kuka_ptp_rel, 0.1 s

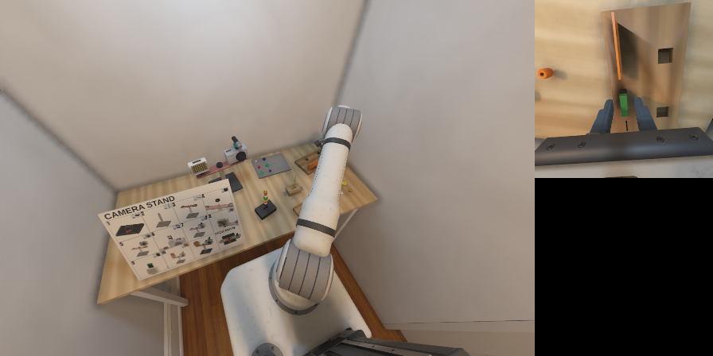R joints 43 62 65 0 52 -145, 565 -472 51, 1 0 -100, 98 21 1, 32. Torso joints 507. Base. Camera -5 121 774, 59 -25 -77, -38 -92 0

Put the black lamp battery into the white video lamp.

PTP_REL {A1 -0.01, A2 0.08, A3 -0.11, A4 -0.01, A5 0.02, A6 0.02}
GRIP(0.3)
